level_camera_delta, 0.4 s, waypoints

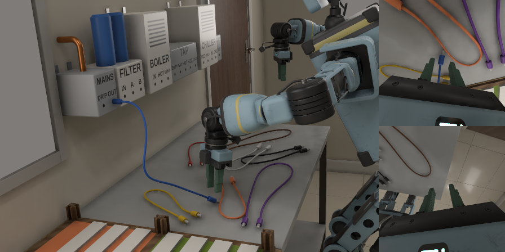R 388 383 2001, 0 100 -1, -5 1 100, 35. L 34 552 1245, -11 99 -6, 47 0 -88, 35. Base. Camera 613, -2 28 96, 100 7 0

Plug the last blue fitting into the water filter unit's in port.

L491536495500500500500 B500500500
